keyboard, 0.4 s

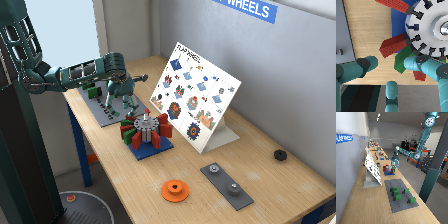R -164 643 948, -1 100 5, -5 5 -100, 40, tips 0 -31 152, 25 14 152, -22 13 152. Base. Camera 765, 0 56 83, 100 0 0

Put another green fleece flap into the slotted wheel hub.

> a23 r1 w99 k1 q13 x1 thumb 0 1 1 index -2 -1 1
